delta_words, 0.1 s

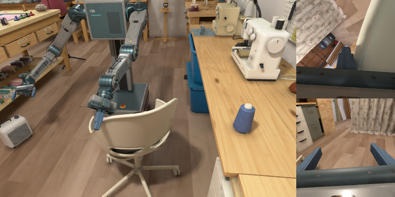R -871 680 1075, 29 7 -95, -96 -2 -29, 110. L -228 518 577, -15 50 -85, 76 61 22, 0. Camera 1275, -2 56 83, 100 4 0

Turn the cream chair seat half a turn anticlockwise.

R right 0 tipaway 0 L right 78 near 15 ccw 9
